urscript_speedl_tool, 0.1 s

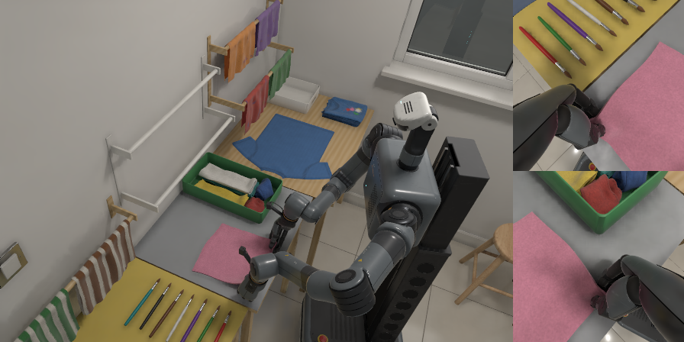R 145 1320 993, -32 75 -58, 8 63 77, 0, tips 18 43 122, 24 56 123, 6 49 124, -13 49 121. L 68 1314 819, 22 74 63, 51 -64 58, 0, tips 17 -45 121, 24 -58 125, 6 -55 124, -13 -51 121. Base. Camera 1346, 5 68 73, 100 -7 0

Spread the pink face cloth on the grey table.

speedl(in_tool([0.011, 0.027, -0.013, -0.38, -0.25, -0.13]), a=5) # right
rq_move(255) # right
set_thumb([-0.017, -0.066, 0.058]) # right
set_index([0.001, 0.036, 0.031]) # right
set_middle([0.000, 0.045, 0.021]) # right
set_ring([0.002, 0.012, 0.010]) # right
speedl(in_tool([0.006, -0.018, -0.005, 0.49, -0.21, 0.07]), a=5) # left
rq_move(255) # left
set_thumb([-0.011, 0.067, 0.042]) # left
set_index([0.009, -0.051, 0.029]) # left
set_middle([0.000, -0.022, 0.001]) # left
set_ring([0.001, -0.020, 0.000]) # left
set_base([0.000, 0.000, 0.00])
